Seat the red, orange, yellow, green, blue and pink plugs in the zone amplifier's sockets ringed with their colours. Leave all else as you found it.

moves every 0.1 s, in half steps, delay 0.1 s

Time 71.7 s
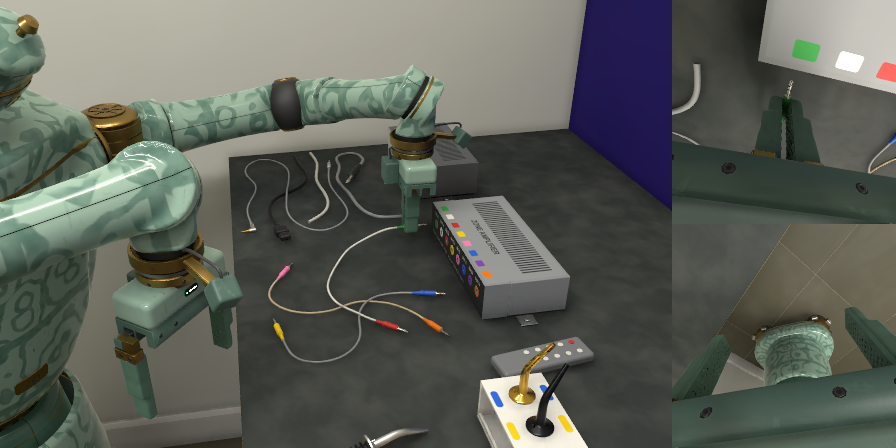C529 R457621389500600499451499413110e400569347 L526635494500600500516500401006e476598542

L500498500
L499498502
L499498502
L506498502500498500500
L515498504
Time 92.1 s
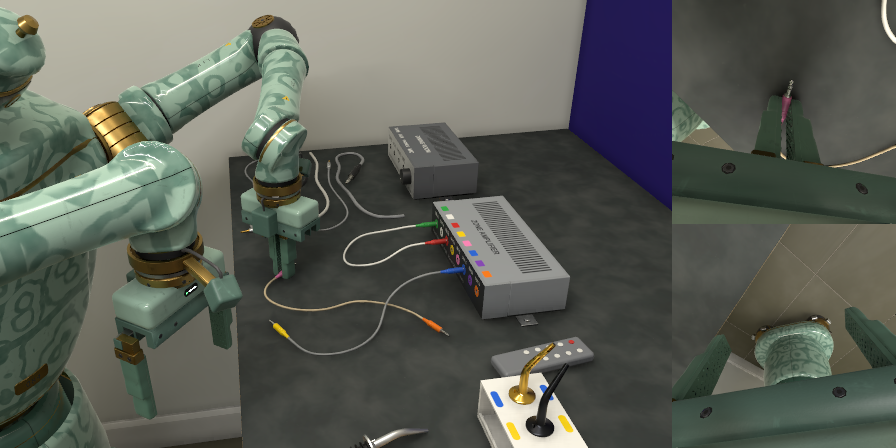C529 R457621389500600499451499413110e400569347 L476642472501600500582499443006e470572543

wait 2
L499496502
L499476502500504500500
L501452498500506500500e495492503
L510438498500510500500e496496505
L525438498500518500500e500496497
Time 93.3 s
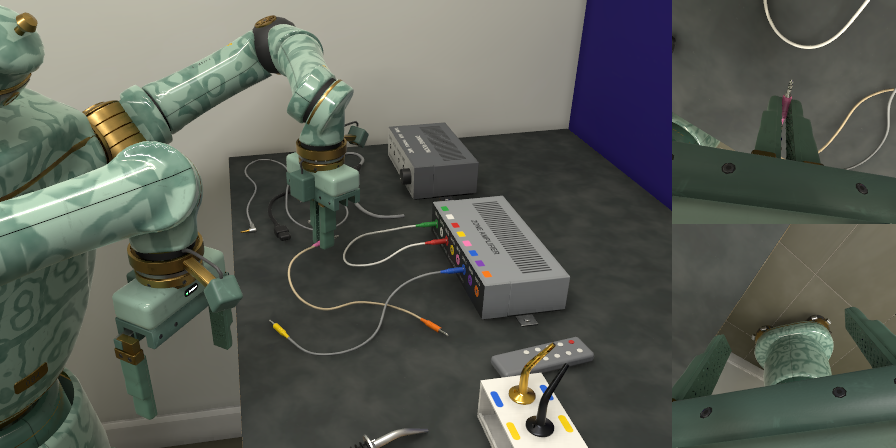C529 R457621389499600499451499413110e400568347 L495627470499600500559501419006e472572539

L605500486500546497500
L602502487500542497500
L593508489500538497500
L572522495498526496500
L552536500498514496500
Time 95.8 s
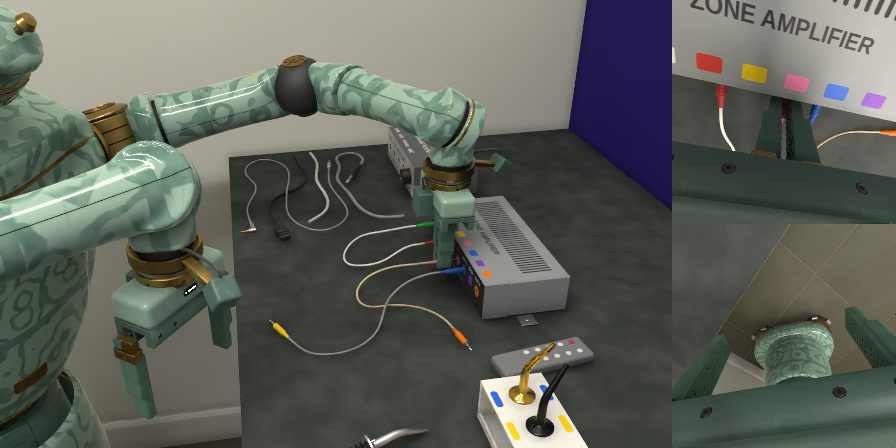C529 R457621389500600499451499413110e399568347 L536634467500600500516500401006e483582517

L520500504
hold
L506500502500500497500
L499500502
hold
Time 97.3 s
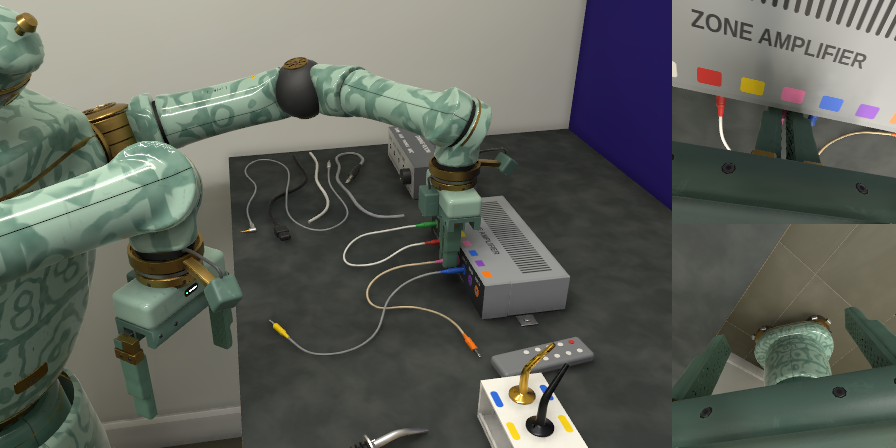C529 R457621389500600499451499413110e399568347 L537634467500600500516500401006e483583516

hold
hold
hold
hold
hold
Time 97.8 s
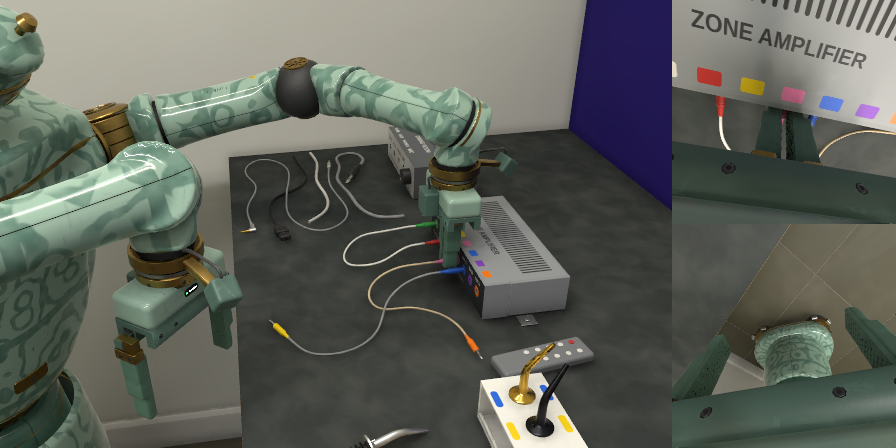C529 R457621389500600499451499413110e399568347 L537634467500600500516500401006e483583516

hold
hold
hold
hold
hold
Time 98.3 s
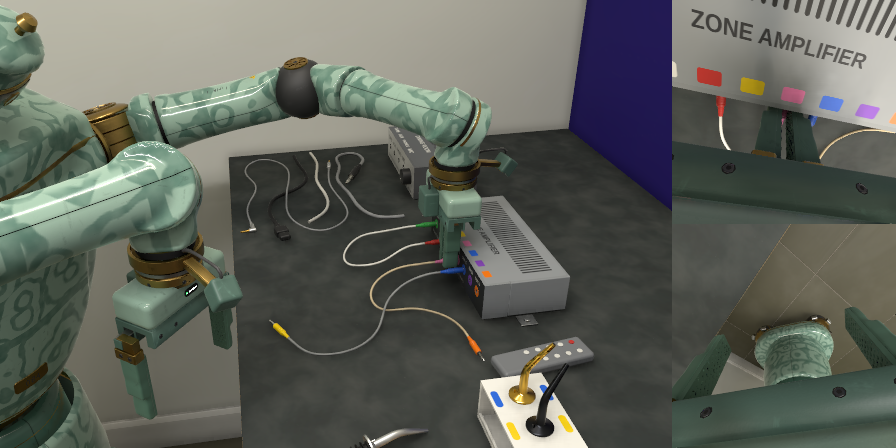C529 R457621389500600499451499413110e399568347 L537634467500600500516500401006e483583516

hold
hold
hold
hold
hold
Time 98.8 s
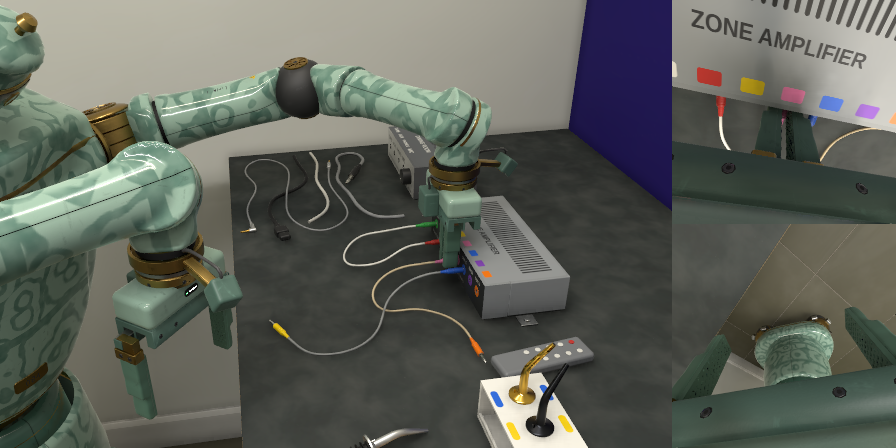C529 R457621389500600499451499413110e399568347 L537634467500600500516500401006e483583516

hold
hold
hold
hold
hold
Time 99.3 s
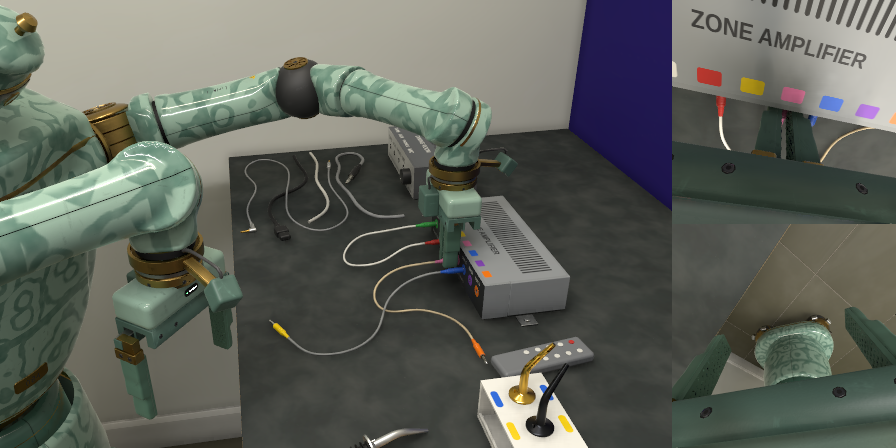C529 R457621389500600499451499413110e399568347 L537634467500600500516500401006e483583516

hold
hold
hold
hold
hold
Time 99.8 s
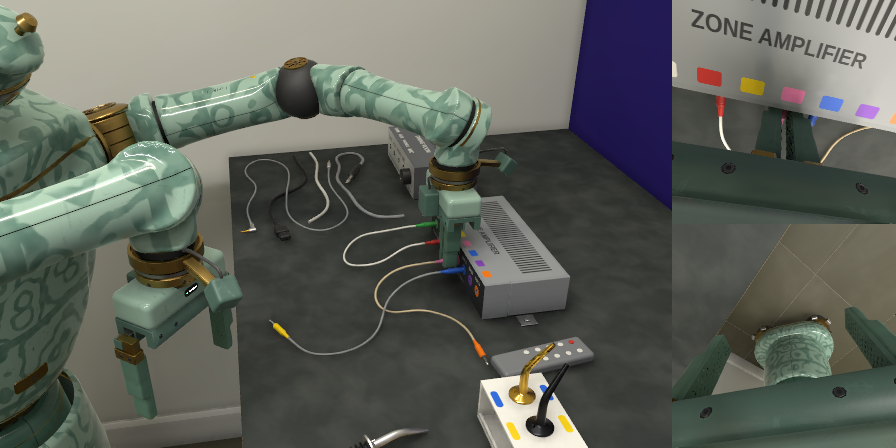C529 R457621389500600499451499413110e399568347 L537634467500600500516500401006e483583516

hold
hold
hold
hold
hold
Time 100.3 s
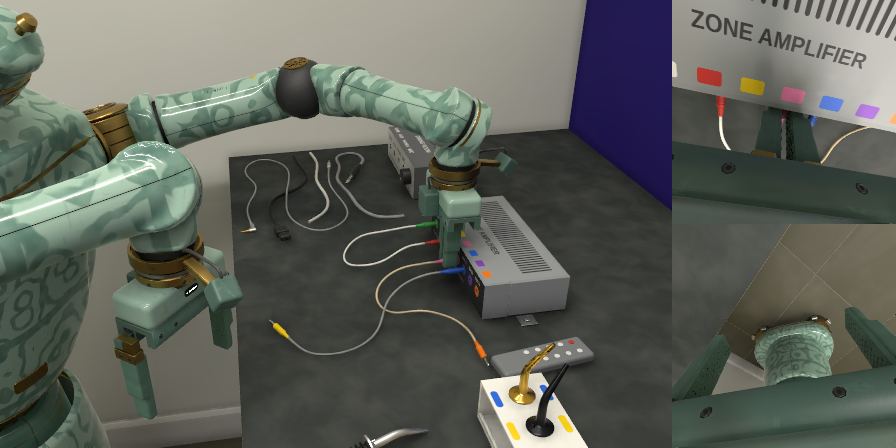C529 R457621389500600499451499413110e399568347 L537634467500600500516500401006e483583516

hold
hold
hold
L499500502500500500513
hold
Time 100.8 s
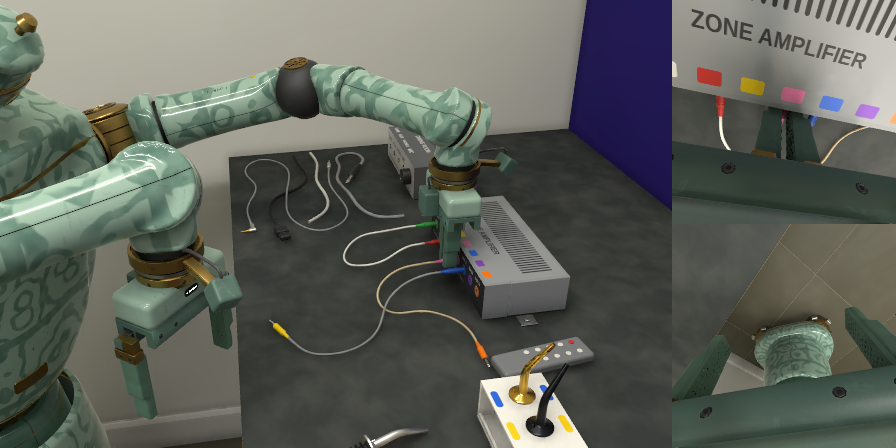C529 R457621389500600499451499413110e399568347 L537634467500600500516500401006e483583516

L498498499
L498480499
L497458497500502500500
L494456482500522500500
L492472462500548500503
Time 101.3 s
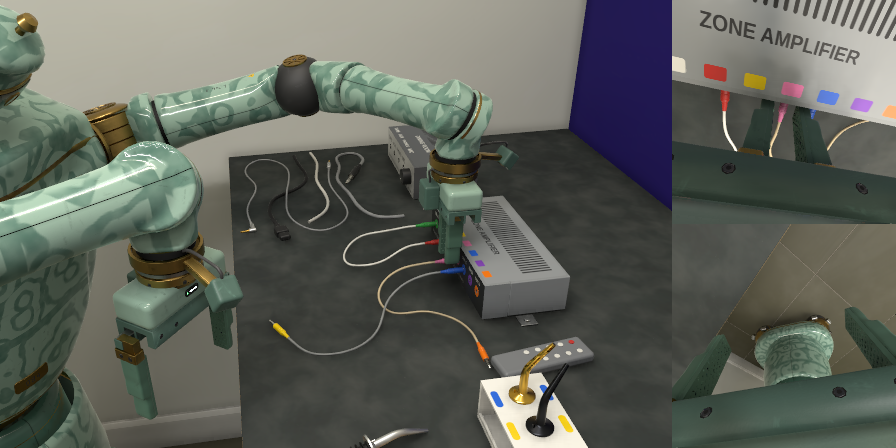C529 R457621389499600499451499413110e400568347 L537630467500600500516500401019e483581515

L492488447500566500500
L493498440500576500500
L496504439500580500500
L498508443500580500500
L501510446500580500500
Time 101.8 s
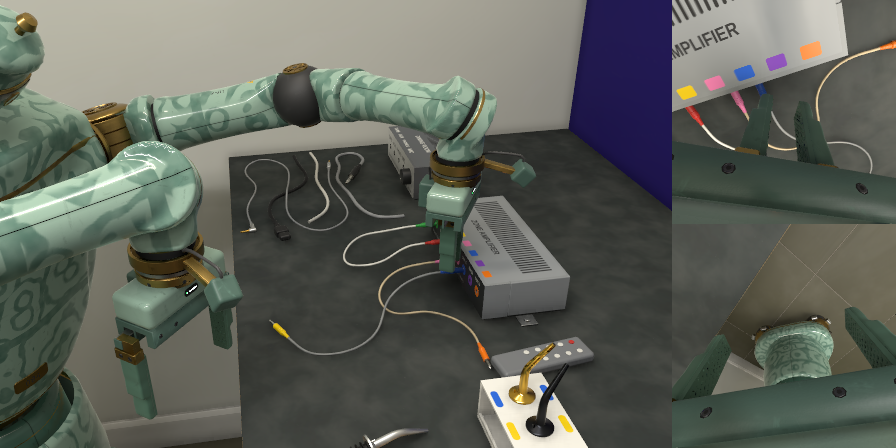C529 R457621389500600499451499413110e400568347 L536627453500600500455500411022e484582503

L505510450498580499500
L507512451498578499500
L506512455500574500500
L504508467501556498500
L502504478500536497500
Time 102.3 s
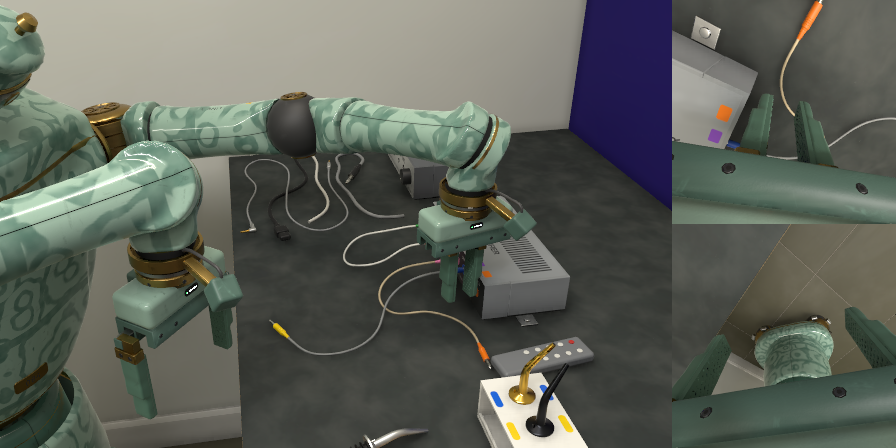C529 R457621389500600499451499413110e400568347 L537631439499600500406499466022e483588485

L502500488498518499500
hold
hold
L499498502501500498500
hold
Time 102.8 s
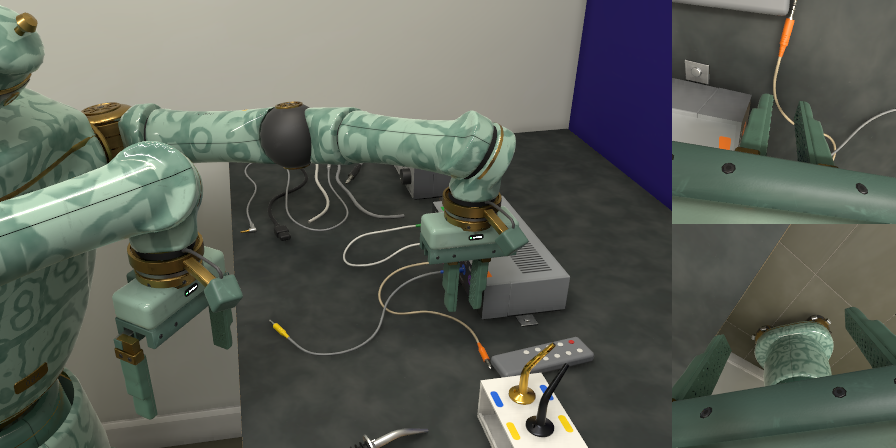C529 R457621389500600499451499413110e399568347 L538632436500600500402500482022e481588480

hold
R499496502 L499496502
Re503506497 Le506498508
Re504512495 L499496502e511504515
Re504514495 Le514510514
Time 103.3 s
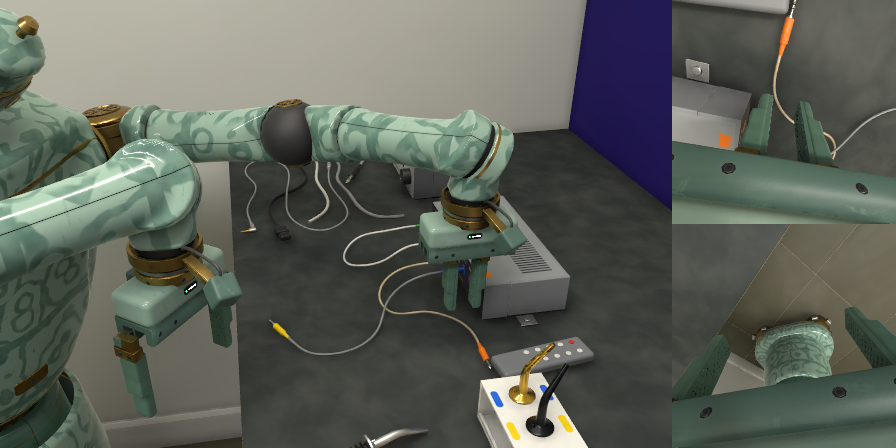C529 R457621389500600499451499413110e400569347 L537631436500600501402500482022e482588481

R499496502e504512495 L500494500e515512513
R496494502e504514495 Le517516514
Re505518494 Le515520513
Re507518495 Le515518510
Re505518497 L497496500e515518507
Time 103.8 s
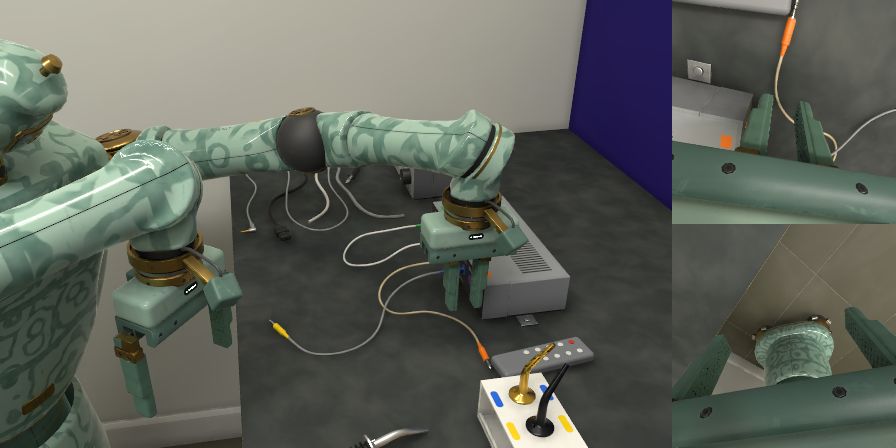C529 R457620389500600499451499413110e401573345 L538631436500600500402500482022e487592485

R499500502e505518497 Le513518506
R499500502e505516497 L500500500e512514505
Re504514498 Le509512502
R499500502
Re503506500 L499500502e503508500
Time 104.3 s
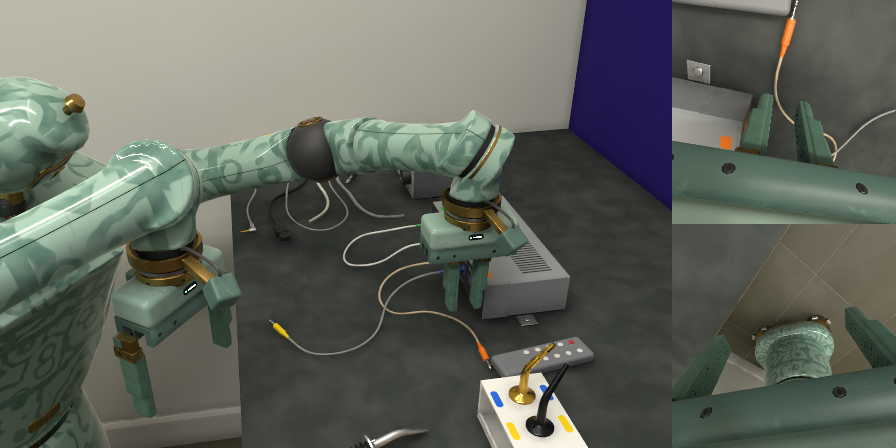C529 R457621389500600499451499413110e403578344 L538631436500600500402500482022e490597487

R497500500
hold
hold
L497498500
hold
L500500497500500500495
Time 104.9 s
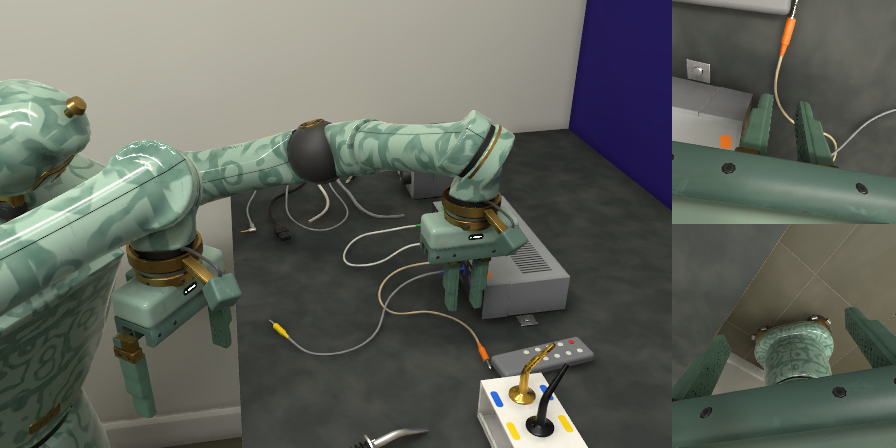C529 R457621389500600499451499413110e403579344 L538631436500600500402500482022e490598487

L506508484500500497500
L513516466
L517522452501502496500
L520524449500502494500
L513526459
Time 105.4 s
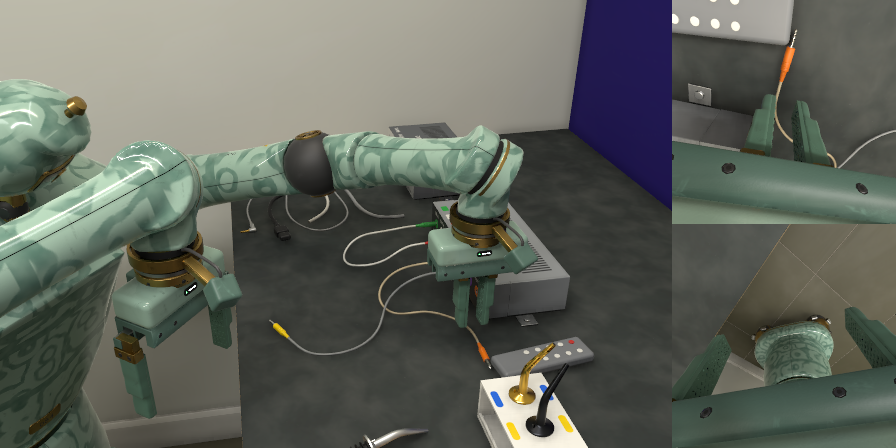C529 R457621389500600499451499413110e403579344 L540635429502600501401502483017e489599477

L508528475500500497500
L505522488
L501514493
R499498502 L500506497
hold
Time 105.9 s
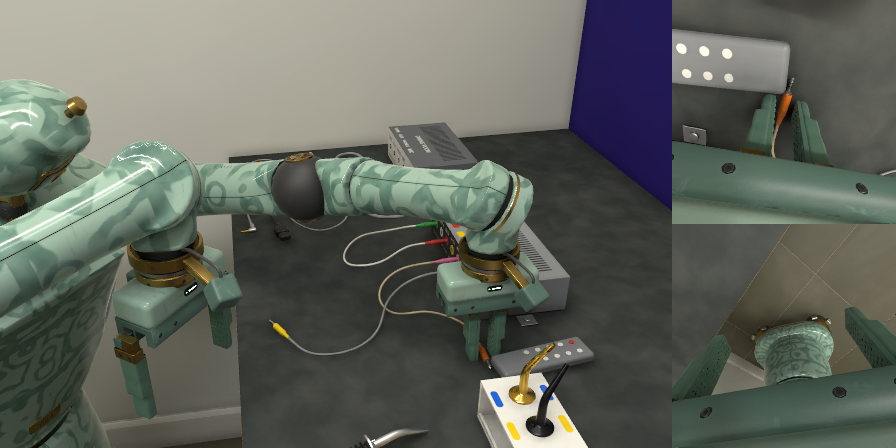C529 R457621389500600499451499413110e403579344 L543641423503600501401503483017e486603467

hold
L498504499
L498506499
hold
hold
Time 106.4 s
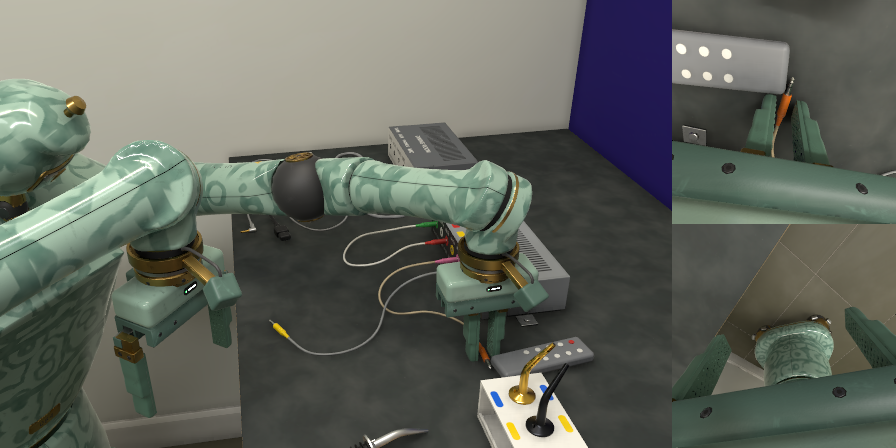C529 R457621389500600499451499413110e403579344 L542641423504600500401504483017e486603467

L498504499
L498500499500500500483
hold
hold
L500500500
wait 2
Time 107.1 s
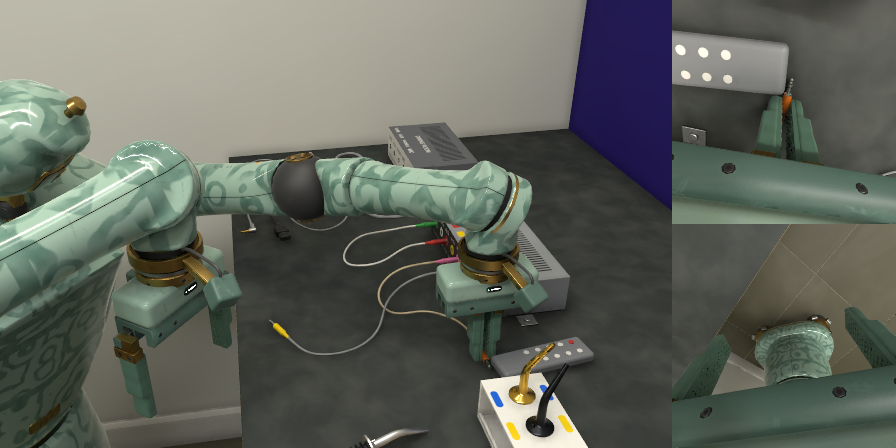C529 R457621389500600499451499413110e403579344 L542641423504600500401504483006e486603467

L499498502
L497484513500496500500
L494468526500486500500
L486464535499462502500
L478472539499440502500
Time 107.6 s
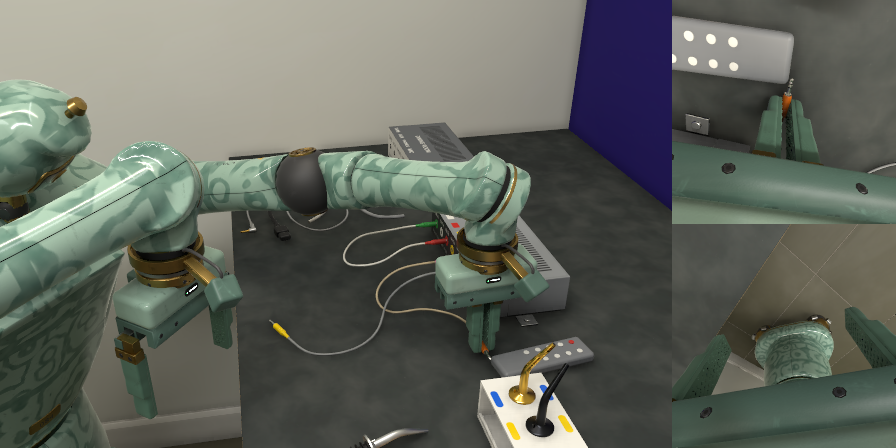C529 R457621389500600499451499413110e403579344 L542638425504600501402504478006e487601472

L474480541497426503500e514476574
L472486539496418505500e506474570
L471490538496416505500e503474562
L471488538499416504500
L472488539499416504500
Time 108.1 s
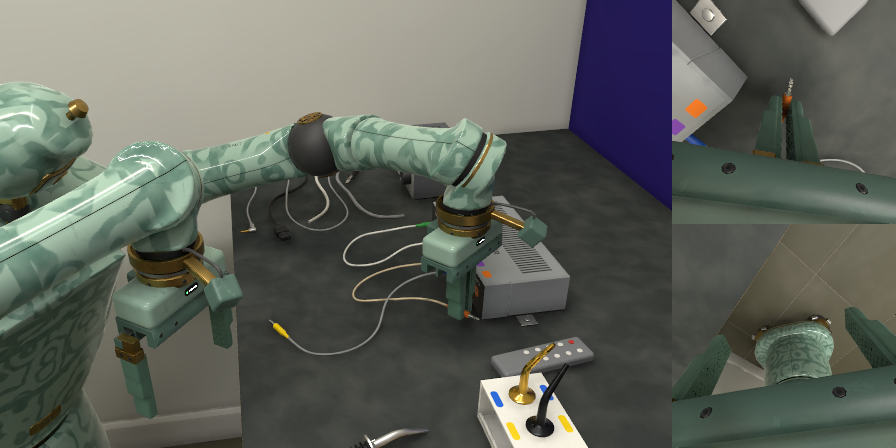C529 R457621389500600499451499413110e403579344 L536633436502600500439501421006e490595491

L476492535499418504500
L490502531500422503500
L505510525500434500500
L516510516500458500500
L521506510500482500500
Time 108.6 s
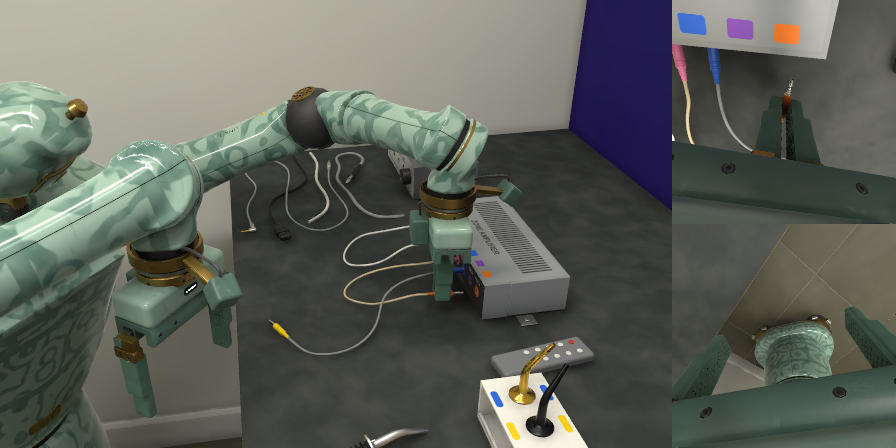C529 R457621389500600499451499413110e403579344 L532633445500600500508500400006e489590502

L515504504500494500500
hold
hold
hold
hold
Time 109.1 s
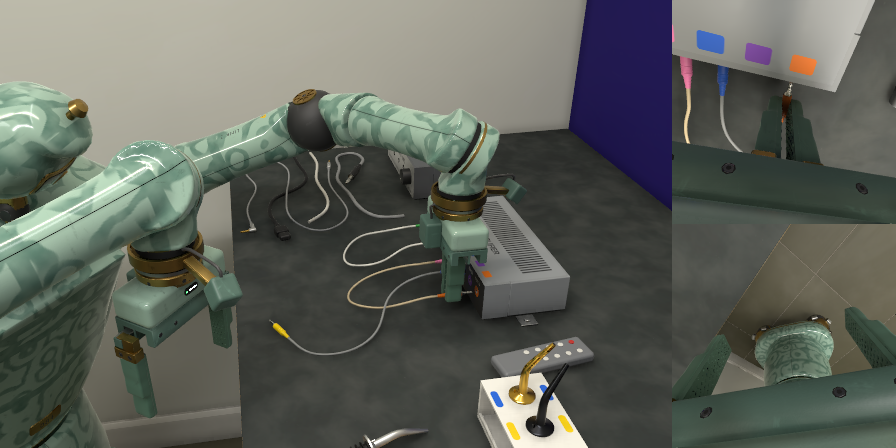C529 R457621389500600499451499413110e403579344 L535634446500600500517500401006e489591501

L503498500
L507498501
L509498502
L509498502
L510498503
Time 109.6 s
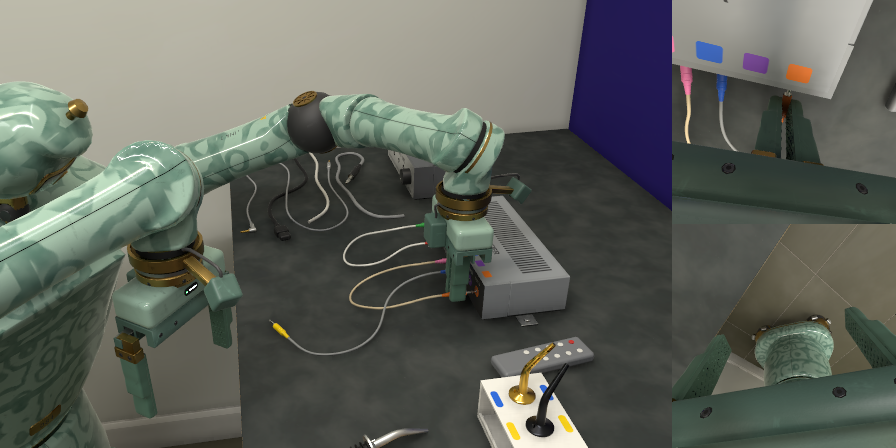C529 R457621389500600499451499413110e403579344 L537634446499600499516500401006e489591499

L513498503
L520500504500500497500
L525500505
L520500504501500496500
hold
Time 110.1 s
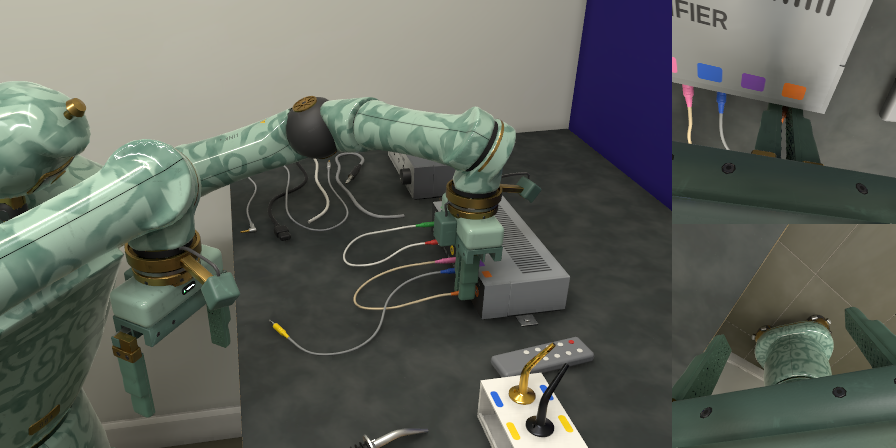C529 R457621389500600499451499413110e403579344 L540634447499600499516500401006e490592496

R500500500 L504498501
L500498500500500497500
L497498500
hold
R499498502
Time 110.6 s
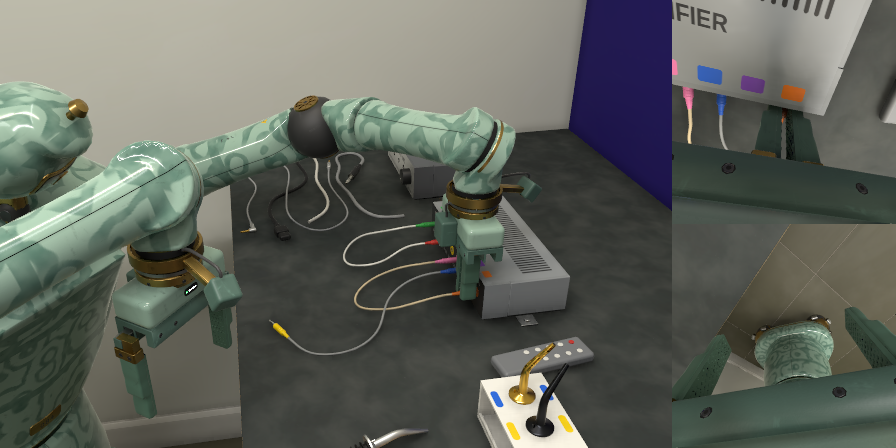C529 R457621389500600499451499413110e403579344 L540634447500600500516500401006e490592497

hold
L498498499499500502513
hold
hold
hold
L499494502
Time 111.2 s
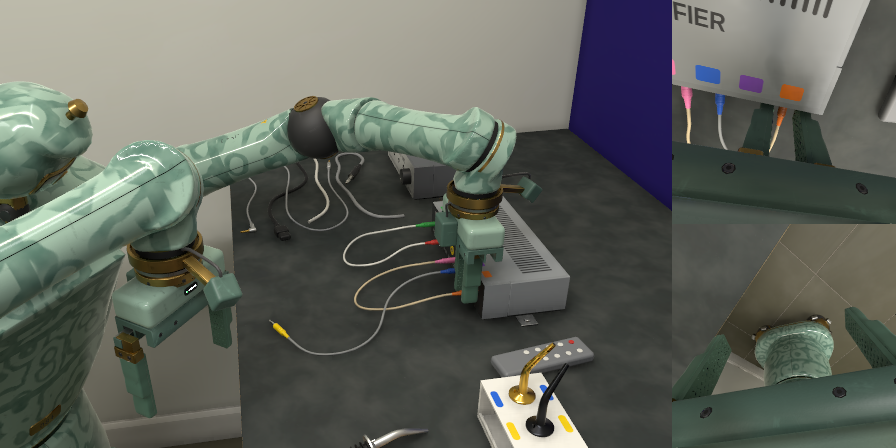C529 R457621389500600499451499413110e403579344 L540634446500600499516499401019e490592497

L499476502
L494456500500508500503
Re498500499 L478458498500538500500e497494503
L463474495500570500500
L454490496500586500500
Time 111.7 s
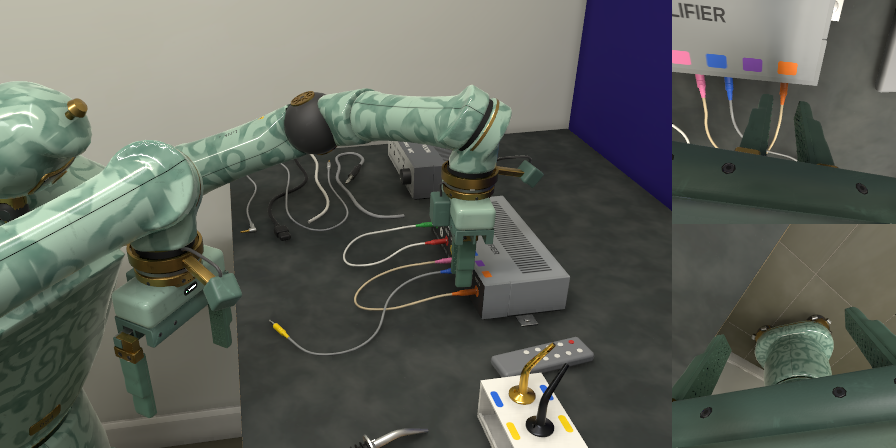C529 R457621389500600499451499413110e403579344 L537627446500600499496499400022e489590496

L448498493500594500500
L447500492500600500500
L447502492499600502500
L447502492500598503500
L447502492502598501500
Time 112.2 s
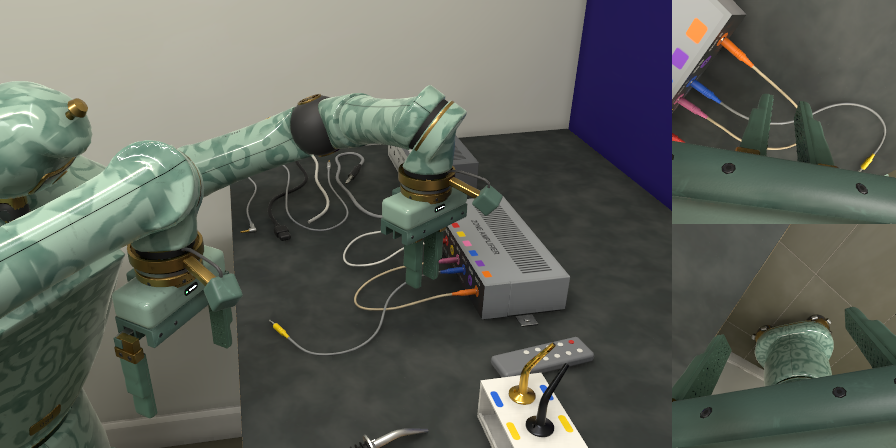C529 R457621389500600499451499413110e403579344 L524627444500600499418500442022e490594504

L447502492499598502500
L447502495499598502500e501508514
L447502495502598501500e498496509
L447502492502598501500e499498504
L447502492499598502500e499496504
